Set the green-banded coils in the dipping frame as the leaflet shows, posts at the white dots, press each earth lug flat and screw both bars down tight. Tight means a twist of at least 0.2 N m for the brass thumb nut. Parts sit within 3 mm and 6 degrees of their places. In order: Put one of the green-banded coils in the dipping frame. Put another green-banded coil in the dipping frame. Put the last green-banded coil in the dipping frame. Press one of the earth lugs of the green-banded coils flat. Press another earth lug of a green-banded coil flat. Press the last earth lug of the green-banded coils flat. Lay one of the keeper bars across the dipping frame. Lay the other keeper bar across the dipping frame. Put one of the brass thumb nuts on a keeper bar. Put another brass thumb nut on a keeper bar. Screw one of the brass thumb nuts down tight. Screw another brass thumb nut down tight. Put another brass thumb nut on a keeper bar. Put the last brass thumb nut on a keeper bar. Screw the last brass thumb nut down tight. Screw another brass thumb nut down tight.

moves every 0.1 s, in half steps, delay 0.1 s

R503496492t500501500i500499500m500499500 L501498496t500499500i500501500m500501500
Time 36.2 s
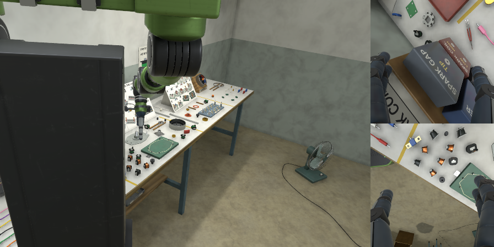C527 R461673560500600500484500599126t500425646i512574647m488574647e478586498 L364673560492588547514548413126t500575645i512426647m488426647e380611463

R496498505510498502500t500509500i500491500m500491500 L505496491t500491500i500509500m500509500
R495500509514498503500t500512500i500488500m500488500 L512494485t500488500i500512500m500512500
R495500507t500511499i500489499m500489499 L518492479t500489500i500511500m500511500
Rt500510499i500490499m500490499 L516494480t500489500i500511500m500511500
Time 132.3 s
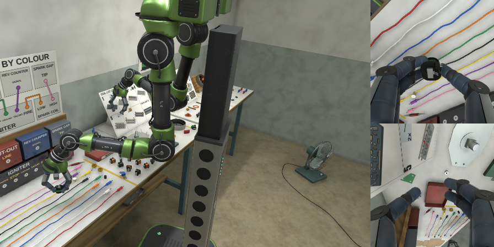C527 R411686637493596473596499473038t500472645i512527647m488527646e500645595 L388701469500600500406500466015t500516644i512485646m488485645e492646479

B521554520
B519549518
B517544516
B514539513
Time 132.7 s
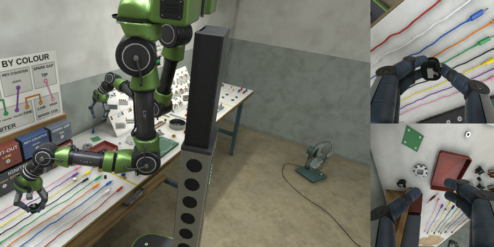C527 R390685611494596473598500478038t500472645i512527647m488527646e481645574 L377701441500600500408500460015t500516644i512485646m488485645e480646458

B512532511
B510525509
B508518507
B504512504
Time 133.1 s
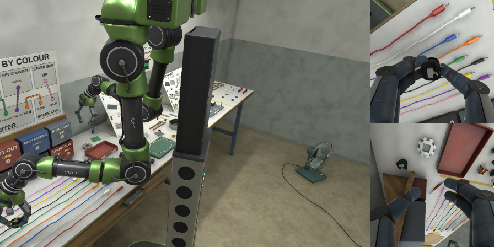C527 R379685594495596473598500482038t500472645i512527647m488527646e471645561 L371701424500600500410500457015t500516644i512485646m488485645e473646445

hold
hold
hold
hold
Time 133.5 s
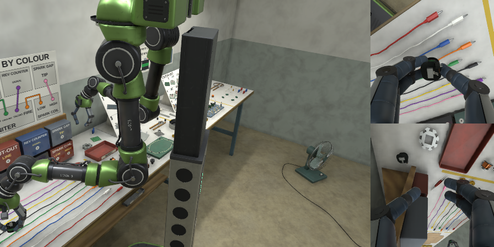C527 R377685591496596473598500482038t500472645i512527647m488527646e469645558 L370701421500600500410500456015t500516644i512485646m488485645e472646442

hold
L500500498
hold
hold
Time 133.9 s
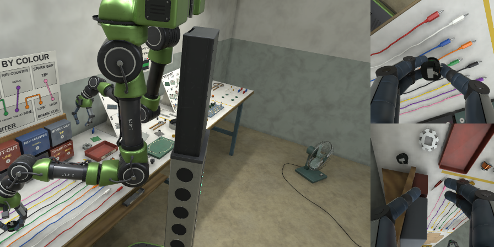C527 R377686592496596473598500482038t500472645i512527647m488527646e469645558 L371701421500600500410500456015t500516644i512485646m488485645e472646442

hold
R502500500t500498500i500501499m500501500
R492508502t500497500i500503499m500502500
R480520502i500503500
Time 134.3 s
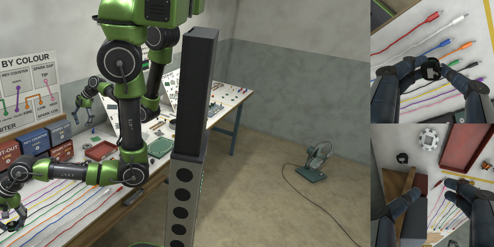C527 R377686591495596473598500482038t500472645i512527647m488527646e469645558 L371701421500600500410500456015t500516644i512485646m488485645e472646442

R462540504
R446560505m500501500
R426580509
R414592513
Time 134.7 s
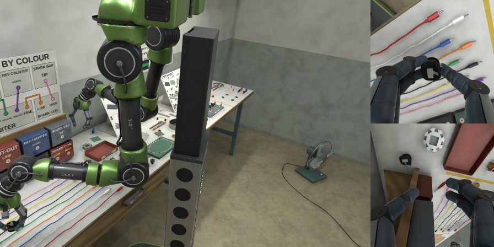C527 R370692592496596472598499482043t500470645i512530647m488529647e463644561 L371701421500600500410500456015t500516644i512485646m488485645e472646442

R414590511
R426580509
R446560507
R464540504
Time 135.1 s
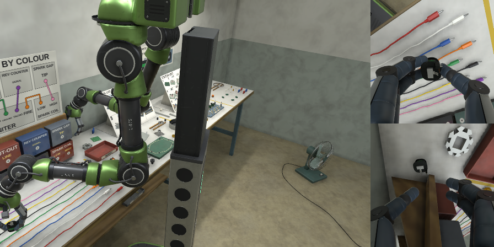C527 R359705594496596472598499483043t500470645i512530647m488530647e454640565 L371701422500600500410500456015t500516644i512485646m488485645e472646442

R482520502
R492508500
R498502500502500502500
hold
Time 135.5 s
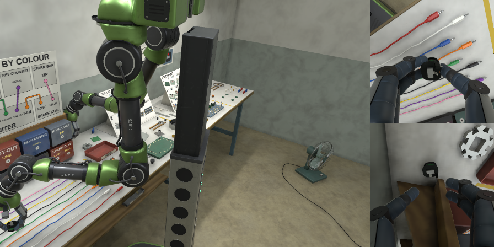C527 R354710594496596472598499482043t500470645i512530647m488530647e449638567 L371701421500600500410500456015t500516644i512485646m488485645e472646442

hold
hold
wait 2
R502506500
R502514500
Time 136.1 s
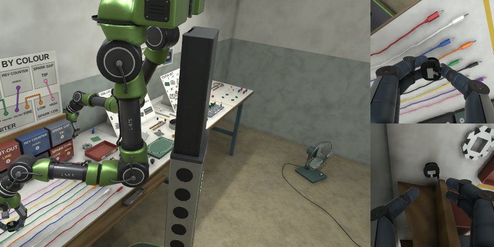C527 R354710594495596473598500483043t500470645i512530647m488530647e449638567 L371701421500600500410500456015t500516644i512485646m488485645e472646442

R502528500500502500500
R502538500
R502548498
R502552498
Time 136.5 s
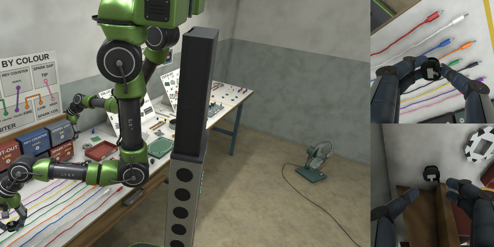C527 R354715594495596473598500482043t500470645i512530647m488530647e448638568 L371701421500600500410500456015t500516644i512485646m488485645e472646442

R502552498
R502546498
R502538500
R502530500
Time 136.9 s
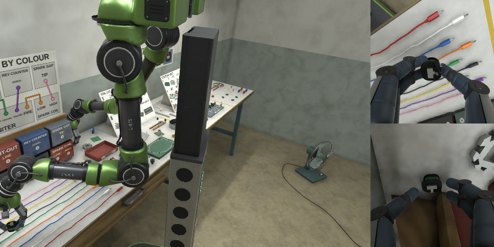C527 R353723594495596473598500482043t500470645i512530647m488530647e445636569 L371701421500600500410500456015t500516644i512485646m488485645e472646442

R502522500
R500512500
hold
R502502498
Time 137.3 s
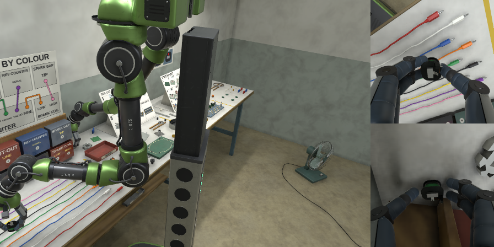C527 R353726594495596473598500482043t500470645i512530647m488530647e443635570 L371701421500600500410500456015t500516644i512485646m488485645e472646442

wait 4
R502500500
hold
hold
hold
Rt500508500i500492500m500492500
R502500500500502500500t500511500i500488500m500488500
Rt500511500i500488500m500488500
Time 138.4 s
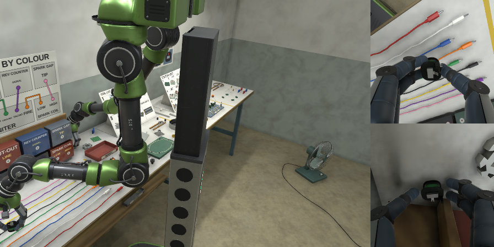C527 R354726594495596473598500482036t500474645i512527647m488526647e443635570 L371701421500600500410500456015t500516644i512485646m488485645e472646442

Rt500501500i500499500m500499500
Rt500503498i500500499m500497498
Rt500507497i500497498m500494497
Rt500510496i500494498m500492497
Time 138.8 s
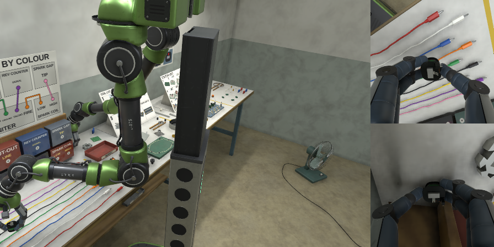C527 R353727594495596473598499481025t500478645i512521646m488521647e443635570 L371701421500600500410500456015t500516644i512485646m488485645e472646442

Rt500507497m500494498
R502492500t500508498i500493499m500491498
R504484502t500503500i500497500m500494499
R506468508
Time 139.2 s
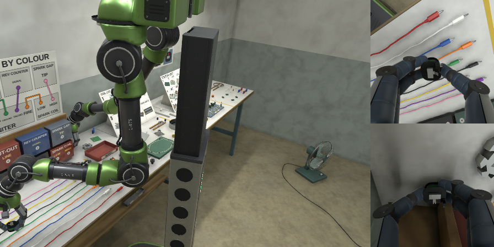C527 R353727594495596473598500481018t500483643i512518645m488519646e443635570 L371701421500600500410500456015t500516644i512485646m488485645e472646442

R508448516t500505499i500497499m500493498
R510422526500498502500
R514400534
R514378532
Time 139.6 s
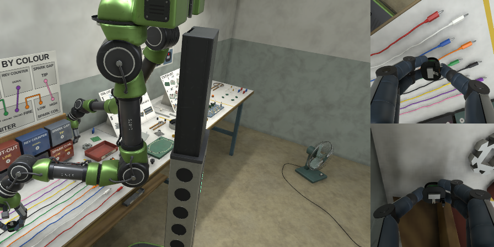C527 R354720596495596473598500481019t500482644i512517645m488519646e446637569 L371701421500600500410500456015t500516644i512485646m488485645e472646442

R514364528t500507498i500496499m500492498
R512372522t500509498i500495499m500491498
R512396520t500510497i500494498m500490497
R514456528i500493498
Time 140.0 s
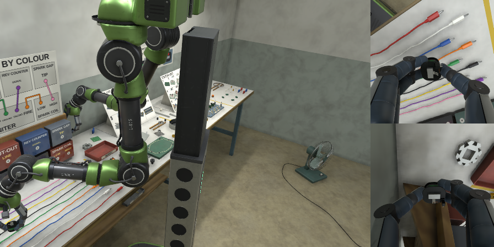C527 R356699602494596473598501482018t500483644i512517645m488519646e451639569 L371701421500600500410500456015t500516644i512485646m488485645e472646442

R516514538i500492498m500489497
R517568546t500506498i500495499m500492498
R519594548
R517588542t500507498
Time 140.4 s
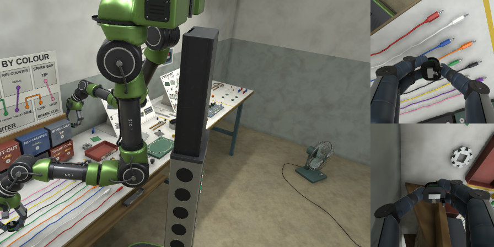C527 R358699606495596473598500482018t500483644i512517646m488519646e450638571 L371701421500600500410500456015t500516644i512485646m488485645e472646442

R514566530t500508497i500494498m500490497
R510538516t500510497i500493498
Rt500510496m500489496
R504506500t500506498i500496499m500492498
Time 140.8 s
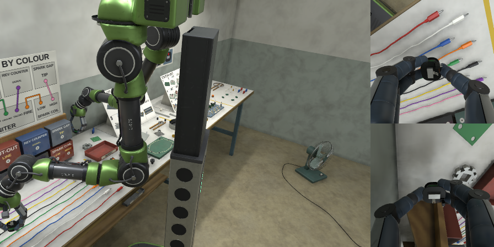C527 R360711612495596473598500482018t500483644i512517646m488518646e448636575 L371701422500600500410500456015t500516644i512485646m488485645e472646442

hold
hold
hold
hold
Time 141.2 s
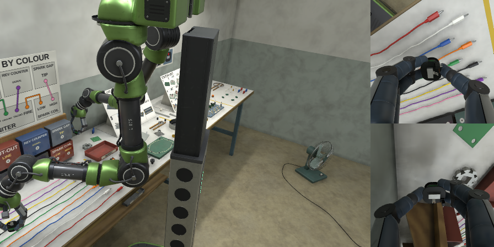C527 R360712612495596473598500482018t500482644i512517646m488519647e448636575 L371701422500600500410500456015t500516644i512485646m488485645e472646442

hold
hold
R500496500
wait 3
R502508498
R502518498
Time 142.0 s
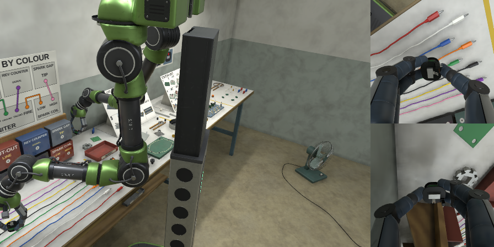C527 R360712612495596473598500482018t500482644i512517646m488519647e448636575 L371701422500600500410500456015t500516644i512485646m488485645e472646442

R504536498
R502550498
R502556498
R502556498t500507498i500495498
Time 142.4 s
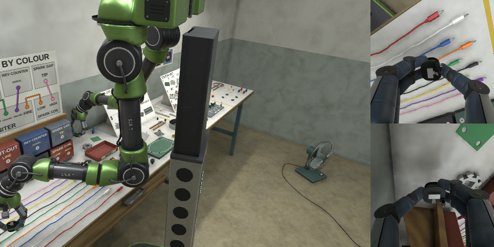C527 R360719612495596473598500482018t500482644i512517646m488519647e445634577 L371701421500600500410500456015t500516644i512485646m488485645e472646442

R504546498t500508498i500494498m500490497
R502534500500502500500t500510497i500493498
R502522500i500493497m500489496
R502512500t500506498i500496499m500492498
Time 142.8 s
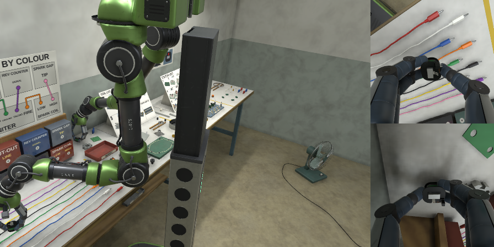C527 R360725612495596473598500481018t500482645i512516646m488518647e443632578 L371701422500600500410500456015t500516644i512485646m488485645e472646442

R502506498500500500500
R502502498
Rm500492497
hold
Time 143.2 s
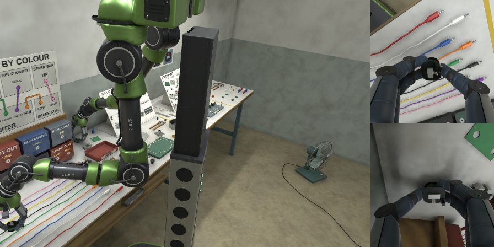C527 R360726612495596473598500481018t500482645i512517646m488518647e442631579 L371701422500600500410500456015t500516644i512485646m488485645e472646442

hold
Rt500505498i500497499m500494498
R502496498t500502500i500499500m500498500
Rt500499500i500501500m500501500
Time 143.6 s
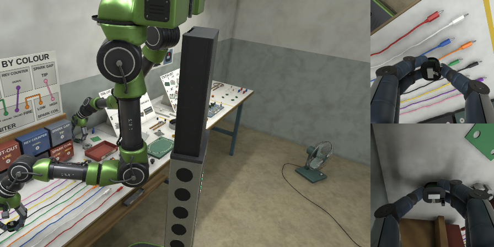C527 R360727612495596473598500481018t500482645i512517646m488518646e442631579 L371701422500600500410500456015t500516644i512485646m488485645e472646442

Rt500498500i500502500m500502500
R502496498t500497500i500504500m500503500
Rt500496500i500505500m500504500
R502492500t500490500i500511500m500510500
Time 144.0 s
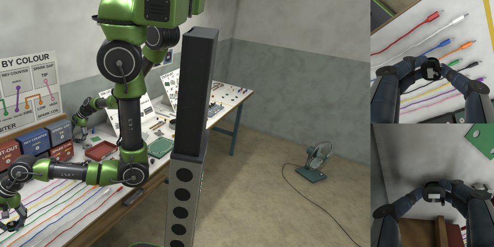C527 R360726612495596473598500481024t500479645i512520646m488521647e442631579 L371701422500600500410500456015t500516644i512485646m488485645e472646442

R502486500t500491500
R502472500
R502456500t500497500i500503500
R502438498502494502500
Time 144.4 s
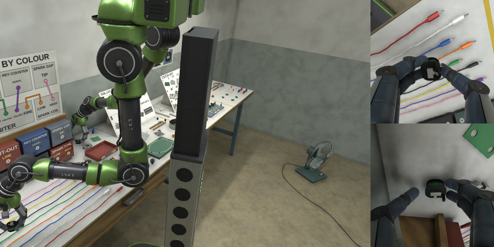C527 R360724612495596473598500481043t500470645i512529646m488530647e443632579 L371701422500600500410500456015t500516644i512485646m488485645e472646442

R504428498504488506500
R506430496508470512500
R510440496514450520500
R512458496522426526500
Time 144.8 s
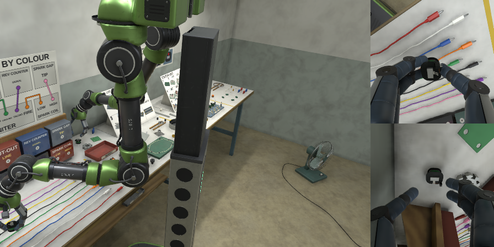C527 R360714612494597475599504490044t500469645i512530646m488531647e448636575 L371701421500600500410500456015t500516644i512485646m488485645e472646442

R514474496530406532500
R514486494536392534500
R514492494540384535500
R514496492544380533500
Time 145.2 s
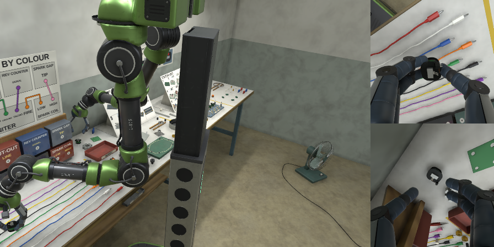C527 R362710612487598488586518547044t500469645i512530646m488531647e451637575 L371701422500600500410500456015t500516644i512485646m488485645e472646442

R514498492546382529500
R514498492544390523500
R512498494542404517500
R510498496532426510500
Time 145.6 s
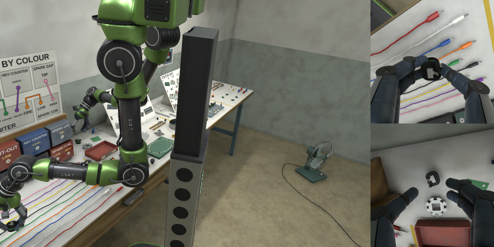C527 R364710611478597499547512587044t500469645i512530646m488531647e451637575 L371701422500600500410500456015t500516644i512485646m488485645e472646442

R506498496524448506500
R504498496514468502500
hold
hold
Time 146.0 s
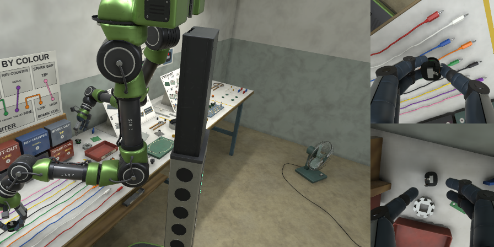C527 R365710611473596505520501598044t500469645i512530646m488531647e450637574 L371701421500600500410500456015t500516644i512485646m488485645e472646442

R502498500
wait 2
R500504500500502498500t500501500m500498499
R496512498498506496500t500505499i500497500m500495499
R490526498498510490500t500501500i500499500m500499500
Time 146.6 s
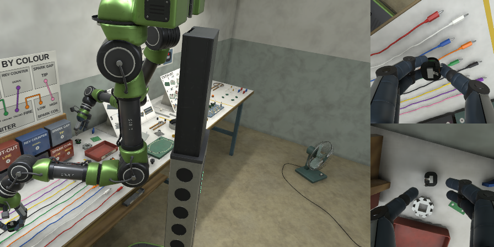C527 R365710611474596505519500598043t500469645i512530646m488530646e449637575 L371701421500600500410500456015t500516644i512485646m488485645e472646442

R484538498496512486500t500505499i500496499m500496499
R482548500496514484500t500501501i500499501m500499501
R484552500496512486500t500504500i500497500m500497500
R490550498498510490500t500499501i500501501m500501501
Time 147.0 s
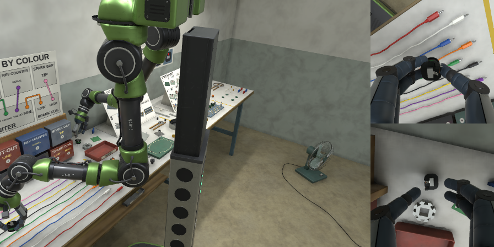C527 R363715611480598505524500597036t500473645i512527646m488527646e445634577 L371701421500600500410500456015t500516644i512485646m488485645e472646442

R496546498i500500501
R500538498i500501500m500501500
R502532498
R502522498500500500500
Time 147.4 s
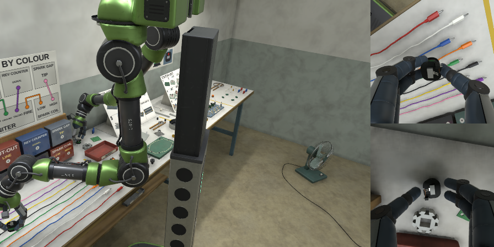C527 R361723611485599504528500596037t500473646i512527647m488527647e438629581 L371701422500600500410500456015t500516644i512485646m488485645e472646442

R502514498
hold
hold
Li500507498m500511495
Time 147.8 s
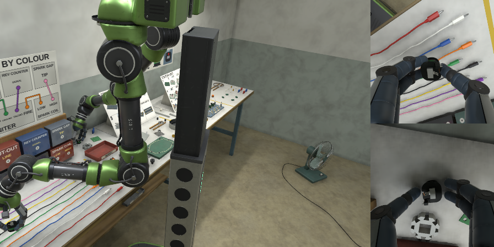C527 R361726611485599504528500596037t500472646i512527646m488527647e435626583 L371701422500600500410500456015t500516644i512485646m488485645e472646442

hold
hold
Rt500506500i500492500m500492500
R502498498500502500500i500489500m500489500
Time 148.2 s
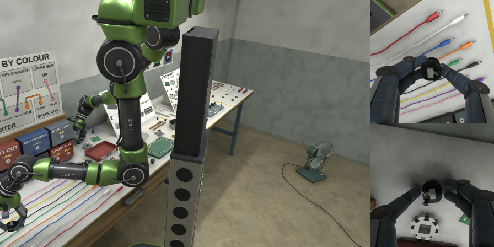C527 R361726611485599504528500596037t500472646i512527646m488527647e435626583 L371701421500600500410500456015t500517644i512485646m488485645e472646442

Rt500506500i500490500m500495500
Rt500506500i500495500m500495500
Rt500503499i500499499m500498499
Rt500507497i500496498m500495498
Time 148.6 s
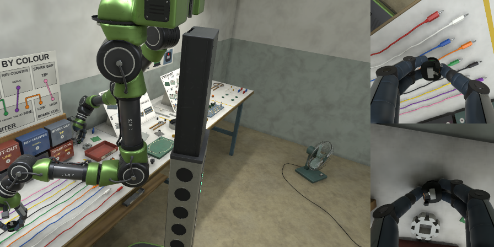C527 R361726611485599504529500596022t500479646i512518647m488519647e435626583 L371701422500600500410500456015t500517644i512485646m488485645e472646442

Rt500510496i500492497m500492497
Rt500510496i500491497m500491497
R502492500t500509496i500491497m500491497
R502482500t500509497
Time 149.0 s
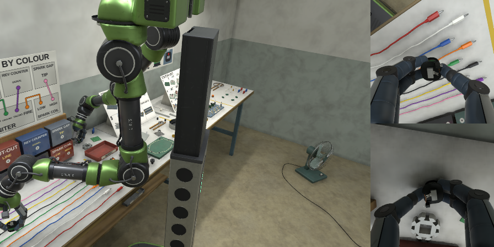C527 R361726611485599504529500596016t500483644i512516646m488516646e435626583 L371701422500600500410500456015t500517644i512485646m488485645e472646442

R502464500500498500500
R504444498
R502426498
R504420498
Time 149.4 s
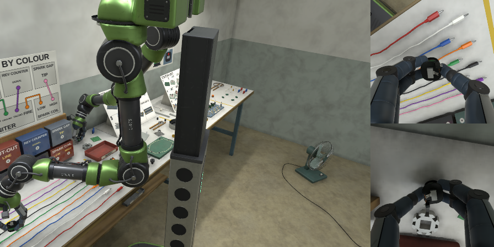C527 R361722611485599504528500596015t500483644i512516645m488516645e438629581 L371701422500600500410500456015t500517644i512485646m488485645e472646442

R502430498
R502450498
R502472498
hold
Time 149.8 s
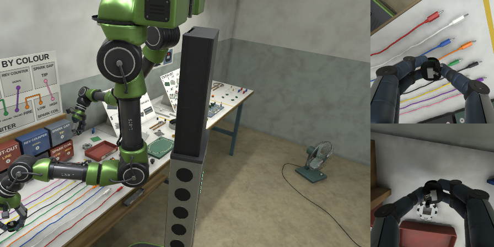C527 R361712611485599504528500596015t500483644i512516645m488516645e443633578 L371701421500600500410500456015t500517644i512485646m488485645e472646442

hold
hold
hold
R512496494502488500500 L510498514500506500500
R522494488504470498500 L518498534500512500500
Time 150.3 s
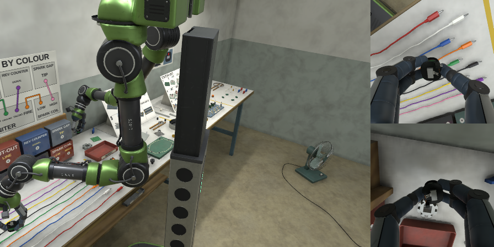C527 R361710611485599504528500596015t500483644i512516645m488516645e443633577 L371701422500600500410500456015t500517644i512485646m488485645e472646442

R542492477508442496500 L535498570500524500500
R558490465512418494500 L551500603500534500500
R571488457518396494500 L564500633502542500500
R573486455524382498500 L574500651502548500500
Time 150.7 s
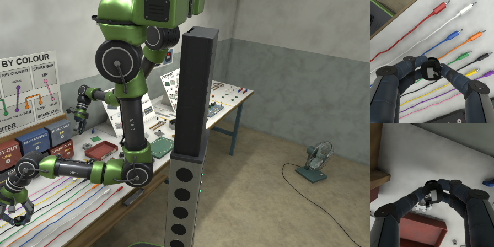C527 R366710608485599504505496600015t500483644i512516645m488515645e445634576 L374701430500600499406500466015t500517644i512485646m488485645e478645441

R561486459534376504500 L578498661502552500500
R548486465544374513500 L580498665502554500500
R544486465548370515500 L576500657504552500500
R548486463546366511500 L568500643504548500500
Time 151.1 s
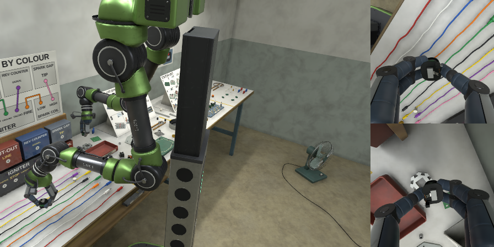C527 R375708602479597510445480581015t500483644i512516645m488515645e452639568 L385701454500600499400500491015t500517644i512485646m488485645e487643434

R563484455542364499500 L557500615504538500500t500491497m500510496
R579484449536362484500 L541498585502528500500
R599484439530364472500 L525498550502518500500
R615486434524366462500
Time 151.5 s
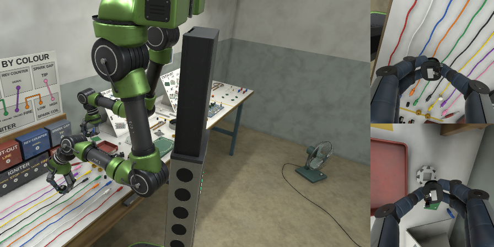C527 R383706596467594512408465519015t500483644i512516645m488515645e464644557 L395701474499600499401499514015t500517644i512485646m488485645e486643426

R625486424519372456500
R625486418513376452500
R597488415511376458500 L502498500502500500500
R561490413510374468500
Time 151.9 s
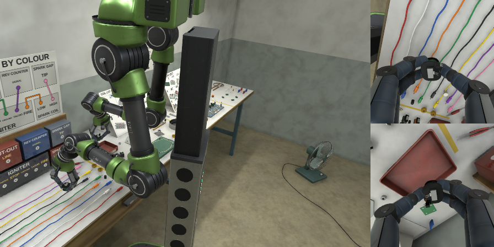C527 R404703583484599504419489443015t500483644i512516645m488515645e484647549 L396701477499600500402499518015t500517644i512485646m488485645e485643426

R517492410510370480500
R487494408508366488500
R467494404506364492500 L502500500
R459494401506362494500
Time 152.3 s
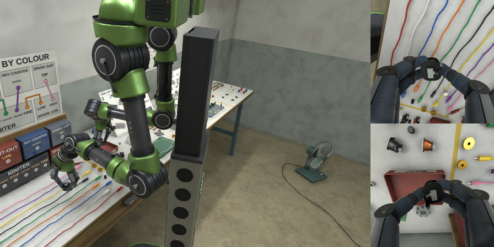C527 R408702571494600502465500406015t500483644i512516645m488515645e491646549 L396701477499600500402499518015t500517644i512485646m488485645e485643426

R455494401504362494500
R455494401504362496500
R453494401502362496500
R455496401500364496500
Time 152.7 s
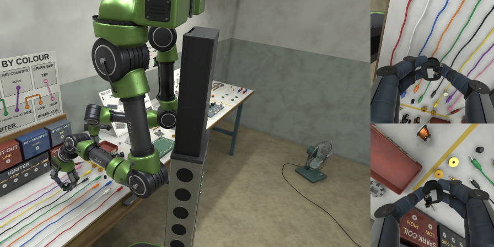C527 R401702556497600502538503407015t500483644i512516645m488515645e495646551 L396701477499600500402499518015t500517644i512485646m488485645e485643426

R455496407500372496500
R459494415498384498500
R467494436498408500500
R477496454498434500500
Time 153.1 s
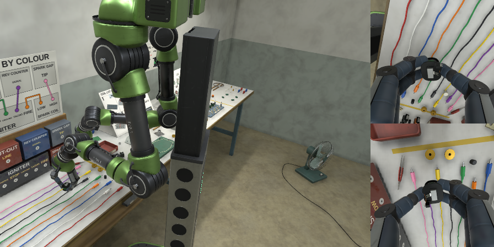C527 R394701540500600502592501460015t500483644i512516645m488515645e494646552 L396701477499600500402499518015t500517644i512485646m488485645e485643426

R488498474498462500500
hold
hold
R500498498498498502500t500508498i500491497
